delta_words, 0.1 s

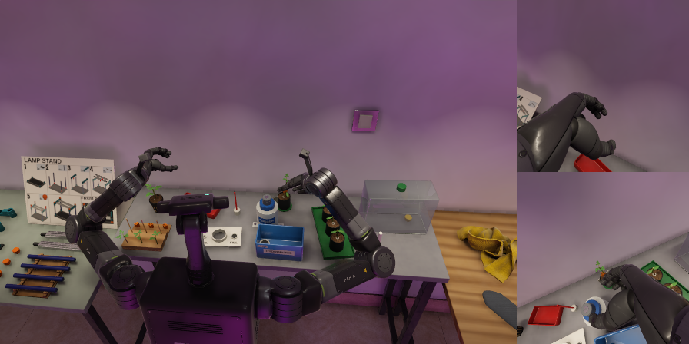R 57 863 947, -77 58 27, 53 34 78, 61, tips 16 12 125, 21 87 126, 4 90 125, -12 91 122, -27 93 108. L -342 753 978, 65 52 56, 51 25 -82, 49, tips 15 -15 124, 24 -77 126, 6 -79 125, -10 -40 67, -21 -39 60. Base. Camera 1089, -3 64 77, 100 5 0

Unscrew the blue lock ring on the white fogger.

R left 12 down 3 away 3 tipnear 3 ccw 2 tipright 9 close 6t499500499i500500500m500499500r500500500l500500500 L right 32 down 33 near 9 tipnear 7 cw 4 tipleft 6 close 14t500493500i500504500m500508500r500500500l500500500 B500500500
